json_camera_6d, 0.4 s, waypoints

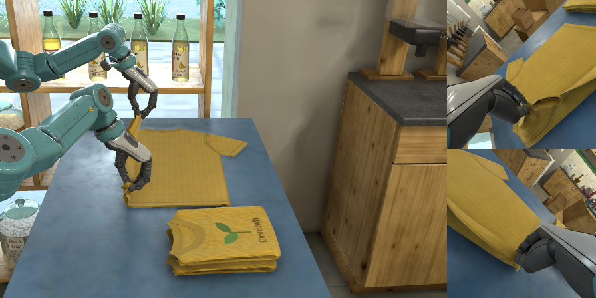R -221 82 1087, -22 88 42, 97 15 20, 0, tips 16 45 121, 20 57 125, 4 53 124. L -242 -103 1332, -23 88 42, -97 -15 -20, 0, tips 17 -45 122, 20 -58 125, 4 -51 123. Base. Camera 1417, 5 -89 -45
{"right": {"position": [-0.221, 0.082, 1.087], "rotation": [-0.116, -0.450, 0.886, 0.968, 0.149, 0.202], "gripper": 0.000, "thumb": [0.016, 0.045, 0.121], "index": [0.020, 0.057, 0.125], "middle": [0.004, 0.053, 0.124]}, "left": {"position": [-0.242, -0.103, 1.332], "rotation": [0.116, 0.449, -0.886, -0.967, -0.153, -0.204], "gripper": 0.000, "thumb": [0.017, -0.045, 0.122], "index": [0.020, -0.058, 0.125], "middle": [0.004, -0.051, 0.123]}, "base": [0.000, 0.000, 0.000]}

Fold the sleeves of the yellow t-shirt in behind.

{"right": {"position": [-0.211, 0.083, 1.089], "rotation": [-0.116, -0.445, 0.888, 0.956, 0.192, 0.221], "gripper": 0.000, "thumb": [0.020, 0.071, 0.107], "index": [0.020, 0.034, 0.114], "middle": [0.004, 0.045, 0.119]}, "left": {"position": [-0.207, -0.092, 1.341], "rotation": [0.113, 0.450, -0.886, -0.968, -0.152, -0.201], "gripper": 0.000, "thumb": [0.020, -0.070, 0.107], "index": [0.020, -0.035, 0.115], "middle": [0.005, -0.046, 0.120]}, "base": [0.000, 0.000, 0.000]}
